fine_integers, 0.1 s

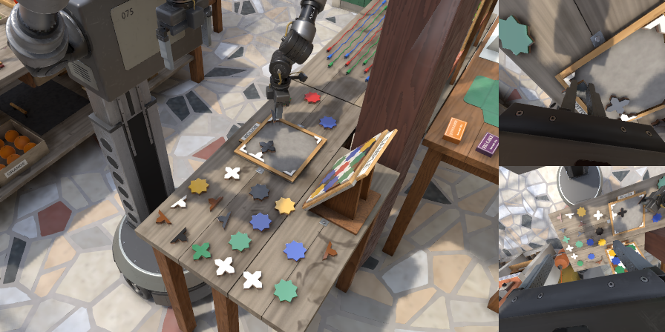R 313 -46 1332, 0 0 -100, 0 100 0, 110. L 299 351 869, 0 0 -100, 74 -67 0, 18. Base. Camera 944 -603 1879, -42 51 -75, 78 63 0
31285,-4626,133202,1,-31409,14,11000,29946,35100,86910,28739,12661,44,1830,0,0,0

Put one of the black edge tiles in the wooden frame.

31296,-4629,133201,0,-31409,2,11000,29296,32126,86294,30527,7344,37,829,-1,2,0
